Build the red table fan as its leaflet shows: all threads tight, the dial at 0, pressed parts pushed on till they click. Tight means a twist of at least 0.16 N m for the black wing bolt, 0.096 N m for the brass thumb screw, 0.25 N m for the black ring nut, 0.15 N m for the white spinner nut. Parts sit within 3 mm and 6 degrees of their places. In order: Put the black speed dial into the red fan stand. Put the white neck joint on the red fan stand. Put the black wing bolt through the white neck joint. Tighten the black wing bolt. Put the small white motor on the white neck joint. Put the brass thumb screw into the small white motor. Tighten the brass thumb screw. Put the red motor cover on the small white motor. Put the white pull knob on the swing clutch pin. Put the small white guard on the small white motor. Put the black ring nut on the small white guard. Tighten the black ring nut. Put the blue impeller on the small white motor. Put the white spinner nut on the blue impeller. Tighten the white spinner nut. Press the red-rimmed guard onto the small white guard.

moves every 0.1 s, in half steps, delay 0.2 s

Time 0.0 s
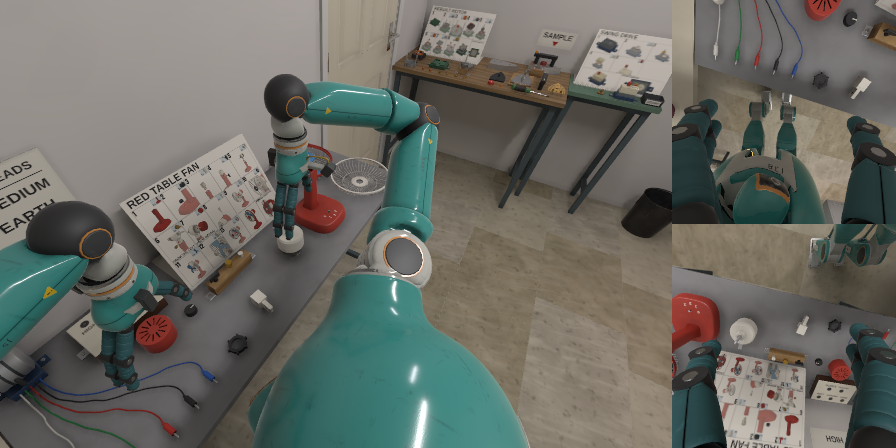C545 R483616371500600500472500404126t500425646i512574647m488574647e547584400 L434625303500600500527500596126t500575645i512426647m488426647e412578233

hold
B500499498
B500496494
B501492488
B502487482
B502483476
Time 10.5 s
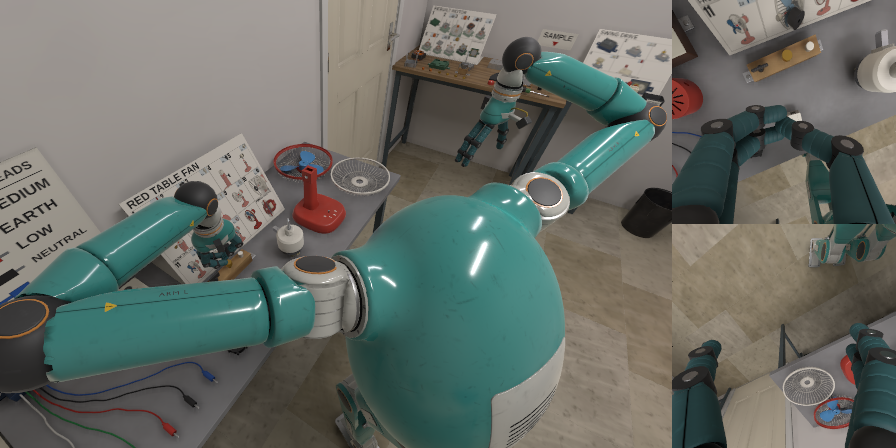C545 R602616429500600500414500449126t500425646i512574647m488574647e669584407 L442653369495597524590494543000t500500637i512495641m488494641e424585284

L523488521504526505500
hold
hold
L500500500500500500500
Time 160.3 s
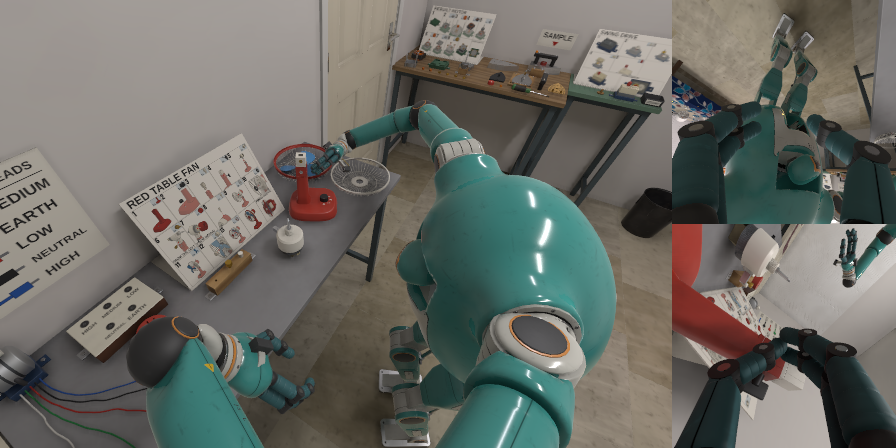C545 R488660465447500415556425466000t500495644i512504645m488503646e576620486 L488637295552583521454506589046t500532645i512469647m488469647e511589230

R500500500480500465500i500499500
R500500500481500467500t500501500
R500500500487500479500
hold
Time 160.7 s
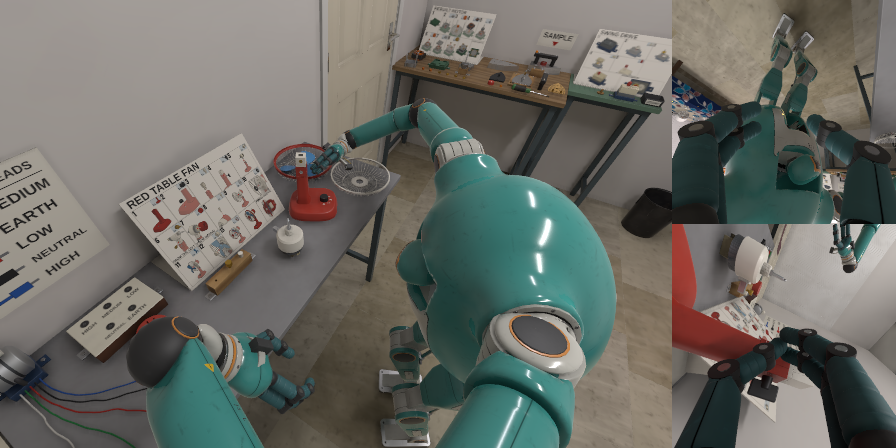C545 R488660465447500415537410477000t500495644i512504646m488503646e575619486 L488637295552583521454506589046t500532645i512469647m488469647e511589230

Rm500499500
hold
R499500498499500498500
R499500498491500484500
R500500500481500471500
R503500500480500465500
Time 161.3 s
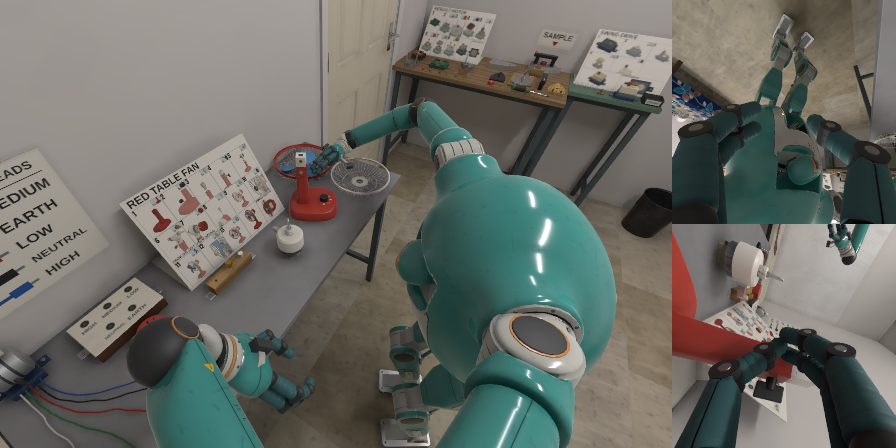C545 R488660465447500415532407480000t500495644i512504646m488503646e575618486 L488637295552583521454506589046t500532645i512469647m488469647e511589230

R502502499481498467500
R500500500489498481500
R500500500495500494500
Rt500501500m500498499
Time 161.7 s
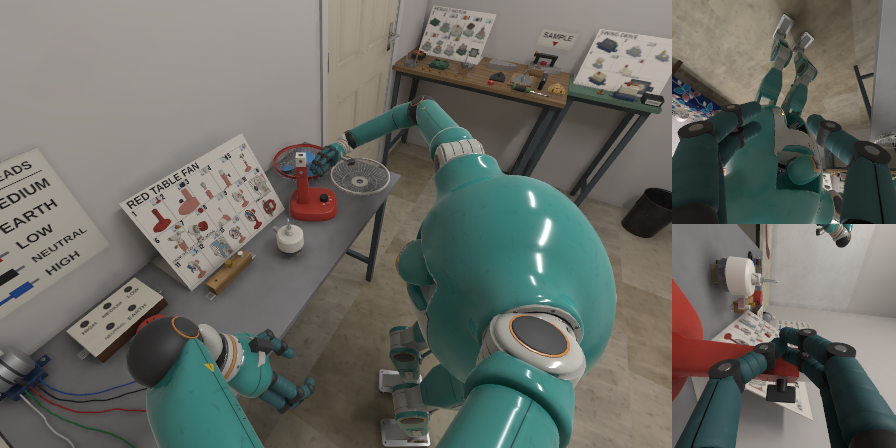C545 R489660465447500415509401495000t500495644i512504646m488503646e574617486 L488637295552583521454506589046t500532645i512469647m488469647e511589230

hold
R500500500499500498500
R500500500492500486500
R500500500483500473500
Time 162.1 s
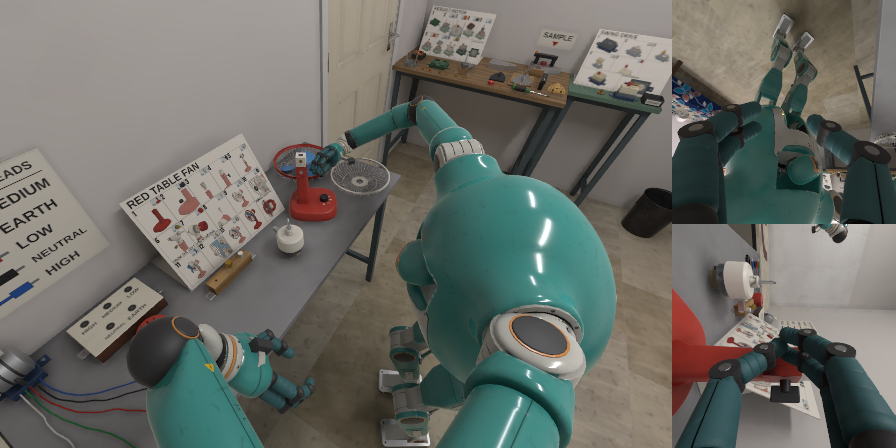C545 R489660465447499415508400496000t500495644i512504646m488503646e574617486 L488637295552583521454506589046t500532645i512469647m488469647e511589230

R502500499480500465500
R502500499481500467500
R500500500489500481500
R500500500495500494500
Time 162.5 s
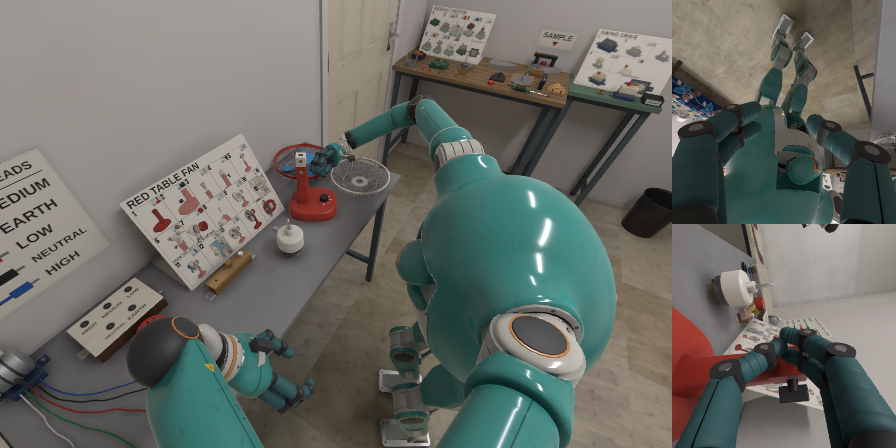C545 R489660465447500415487401508000t500495644i512504646m488503646e573616486 L488637295552583521454506589046t500532645i512469647m488469647e511589230

R500500500
hold
R500500500499500498500
R500500500492500486500m500499500
R500500500484498472500
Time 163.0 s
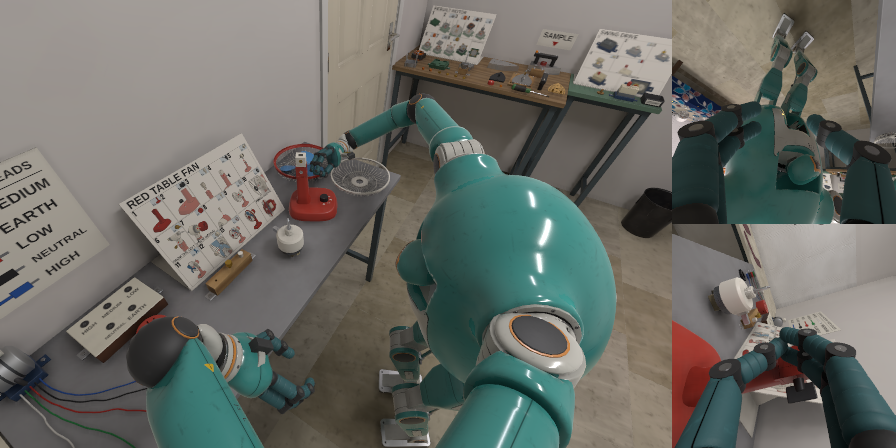C545 R489660464447499415481403513000t500495644i512504646m488503646e573616486 L488637295552583521454506589046t500532645i512469647m488469647e511589230

R500500500480498465500
R500500500479500468500m500498499
R500500500487500479500
hold
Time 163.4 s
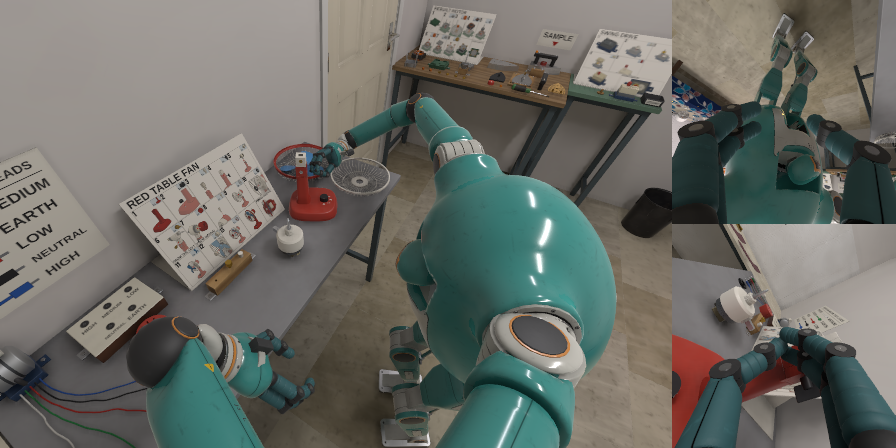C545 R489660465447500415462411524000t500495644i512504646m488503646e572615486 L488637295552583521454506589046t500532645i512469647m488469647e511589230

hold
R500500500491500487500
R500500500481500471500
R502500499480500465500
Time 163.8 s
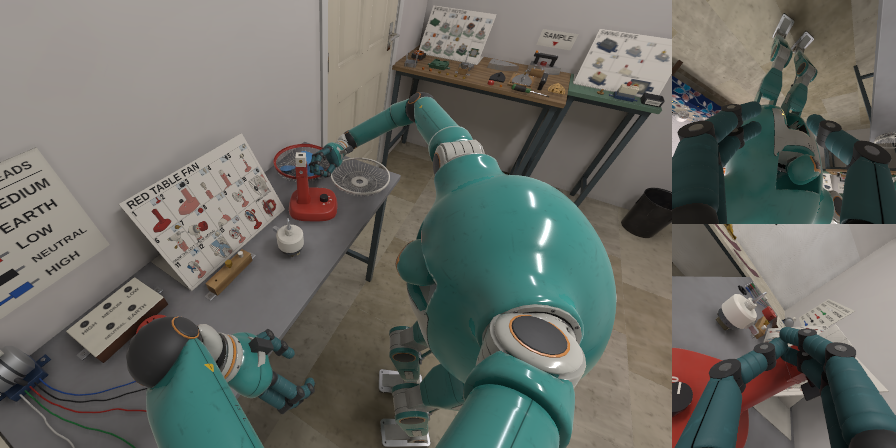C545 R489660464447500415456415528000t500495644i512504646m488503646e572615486 L488637295552583521454506589046t500532645i512469647m488469647e511589230

R502500499481500467500
R500498500487500479500
Rm500499500
hold
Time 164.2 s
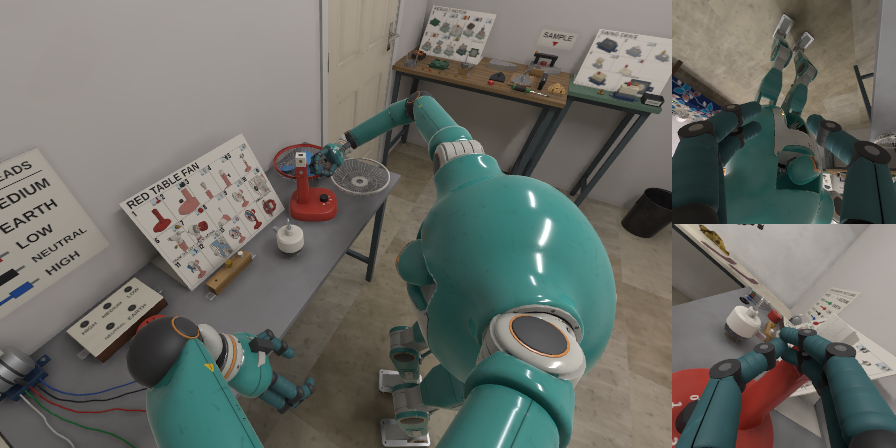C545 R489660464447499415437433539000t500495644i512504646m488503646e571613486 L488637295552583521454506589046t500532645i512469647m488469647e511589230

hold
R500500500492500486500m500498499
R500500500483500470500
R500500500480500465500
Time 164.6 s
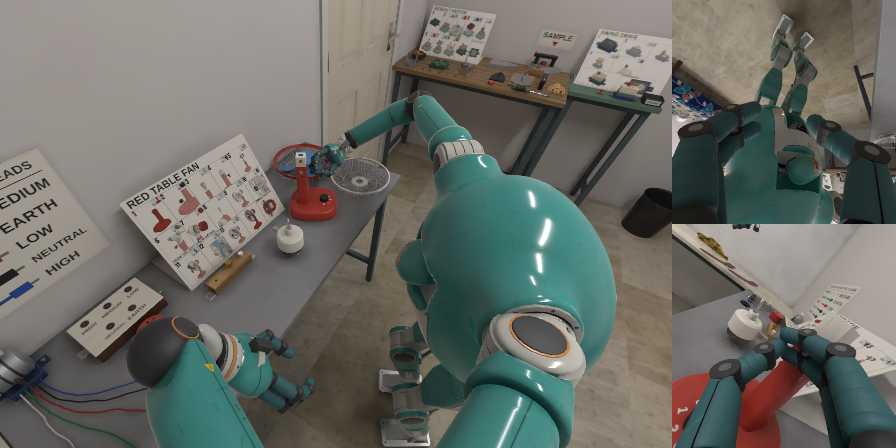C545 R489660464447500415432441543000t500495644i512504646m488503646e571613486 L488637295552583521454506589046t500532645i512469647m488469647e511589230

R500500500479500468500
R500500500487500479500
hold
hold
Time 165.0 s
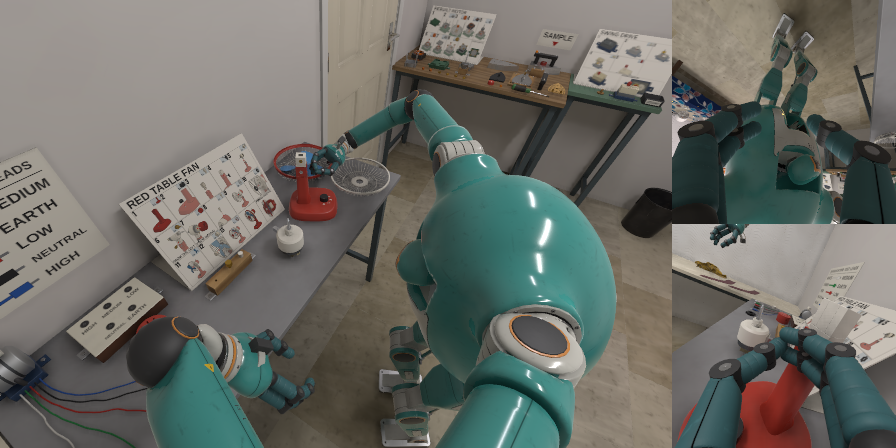C545 R489660464447500415423460549000t500495644i512504646m488503646e571612486 L488637295552583521454506589046t500532645i512469647m488469647e511589230

hold
R500500500489500485500
R500500500480500470500
R502500499480500465500m500499500
R502498499481500467500
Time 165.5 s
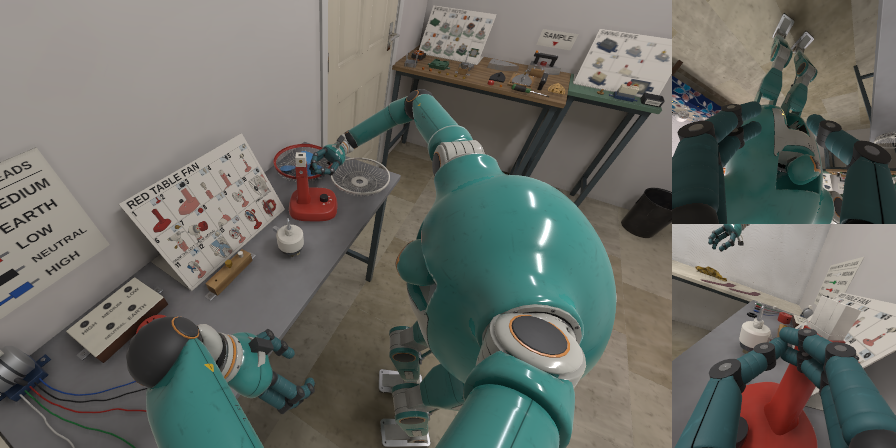C545 R489660464447499415420469551000t500495644i512504646m488503646e570612486 L488637295552583521454506589046t500532645i512469647m488469647e511589230

R500498500487500479500
Rm500498499
hold
hold
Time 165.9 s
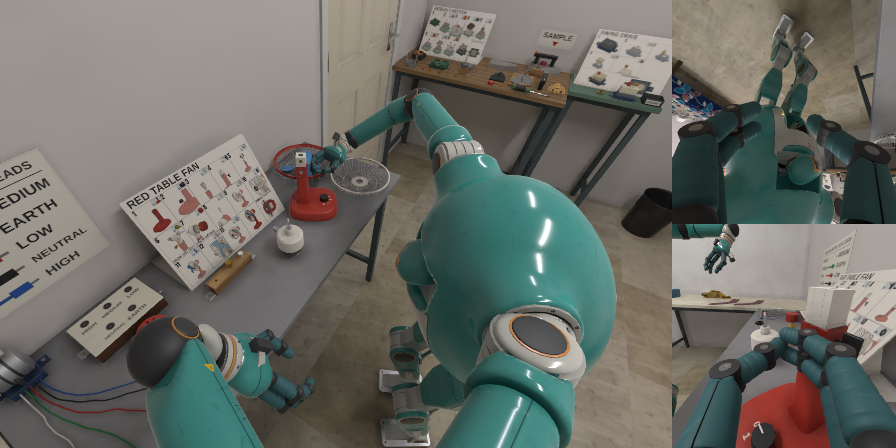C545 R489660464447500415416491553000t500495644i512504646m488503647e570611486 L488637295552583521454506589046t500532645i512469647m488469647e511589230

R524500509
R547500517
R545500517
R528500511
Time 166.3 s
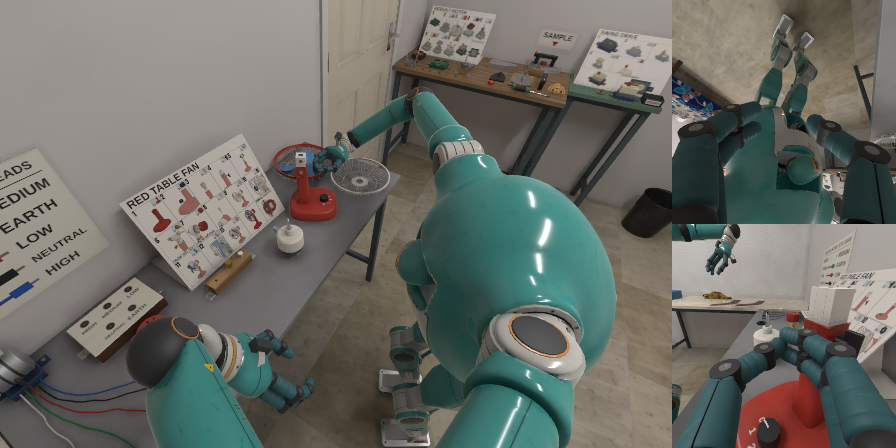C545 R494660466447500415416490553000t500495644i512504646m488503646e572609486 L488637295552583521454506589046t500532645i512469647m488469647e511589230

R514502505
hold
hold
Rm500499499
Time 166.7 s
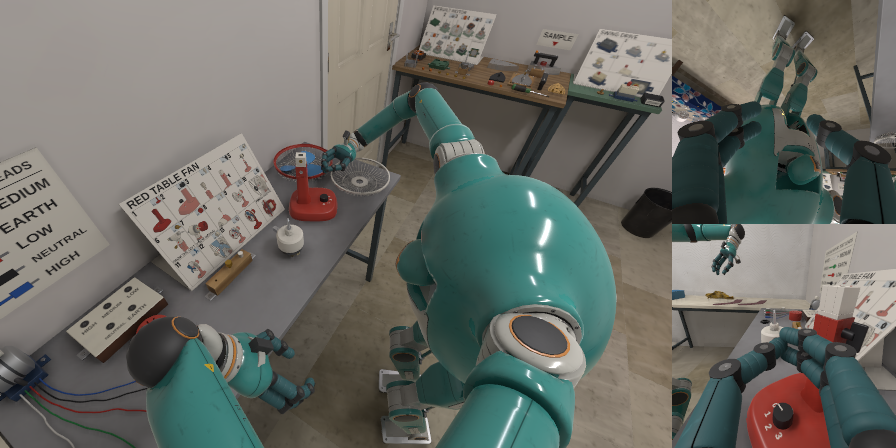C545 R498660468447500415416490553000t500495644i512504646m488503646e572607486 L488637295552583521454506589046t500532645i512469647m488469647e511589230

B499497497
B498493492
R502500503 B497488486
B496483480
B495479475
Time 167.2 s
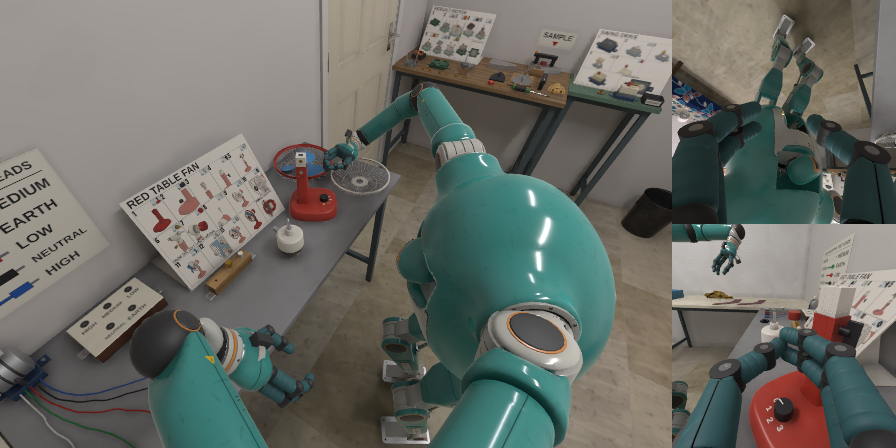C545 R502660472445500417417490555000t500495644i512504646m488503646e577607489 L488637300553583520456506590046t500532645i512469647m488469647e509589235

B494475470
B492472466
B491469463
B491467460
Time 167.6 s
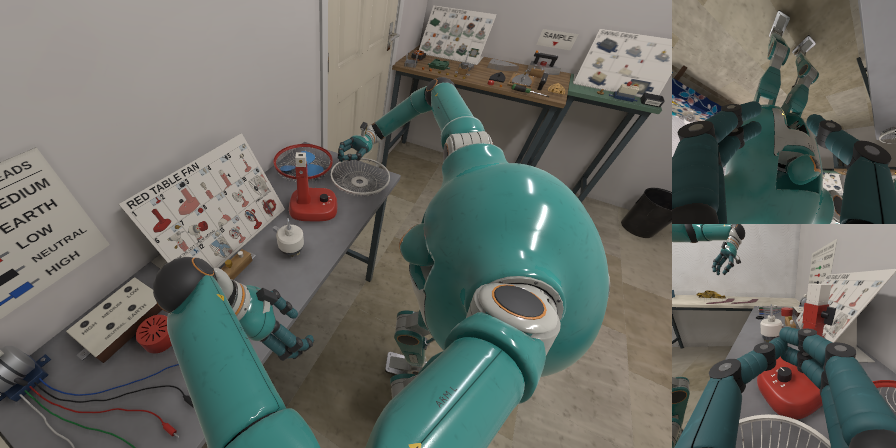C545 R517660490438500422422490562000t500495644i512504646m488503646e593607500 L488637319554583515464506593046t500532645i512469647m488469647e503589253

B491465458
B490464457
B490464457
B490465457
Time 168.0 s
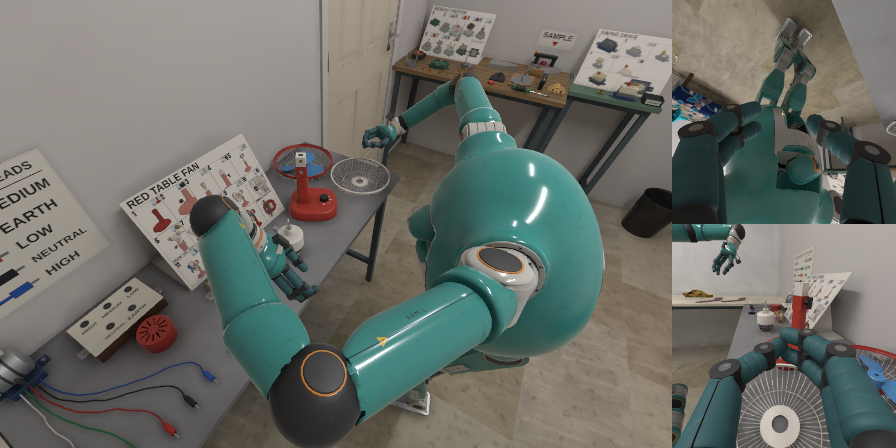C545 R542660513428500431431490572000t500495644i512504646m488503646e618607513 L491637347556583508477506597046t500532645i512469647m488469647e498589279

B490466459
B491467461
B492470464
B493473467
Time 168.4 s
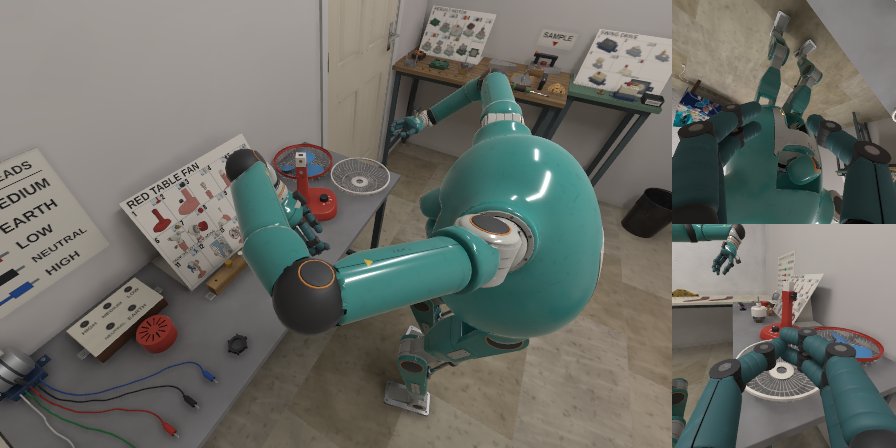C545 R569660532420500440441490580000t500495644i512504646m488503646e645607522 L498637374556583501489506599046t500532645i512469647m488469647e495589306

B494476471
B495480476
B496485482
B497489487
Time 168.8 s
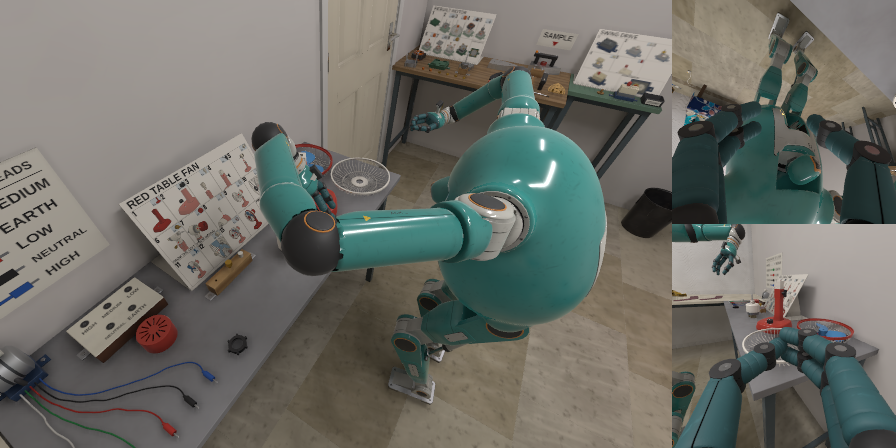C545 R590660543415500448448490585000t500495644i512504646m488503646e665607527 L504637393556583496498506600046t500532645i512469647m488469647e496589325

B499494493
hold
hold
hold
